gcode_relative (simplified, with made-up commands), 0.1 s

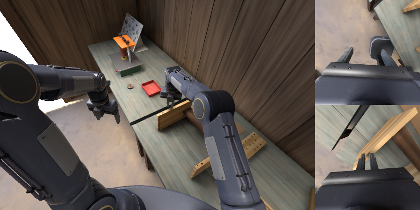R 613 60 190, 2 0 -100, 0 -100 0, 13. L 391 321 281, -1 1 -100, 0 -100 -1, 86. Base. Head 12 49. Camera 47 17 841, 64 13 -76, 21 -98 0

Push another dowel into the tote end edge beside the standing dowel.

T1 G91 G1 X0.1 Y0.0 Z-3.0 A0.0 B0.0 C0.0 S13.2
